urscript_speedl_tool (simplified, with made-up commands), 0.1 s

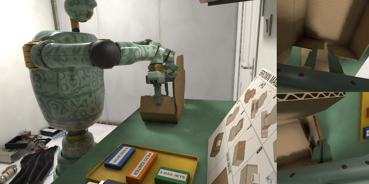R 72 230 784, 2 97 -26, -33 -24 -91, 2. L 166 270 1046, 4 100 -2, -94 5 34, 28. Base. Camera 349, -1 23 97, 100 6 0

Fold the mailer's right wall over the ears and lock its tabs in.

right: speedl(in_tool([0.001, -0.051, -0.042, -0.16, 0.02, 0.00]), a=5)
right: rq_move(255)
left: speedl(in_tool([0.000, 0.000, 0.000, 0.00, 0.00, 0.00]), a=5)
left: rq_move(187)
set_base([0.000, 0.000, 0.00])
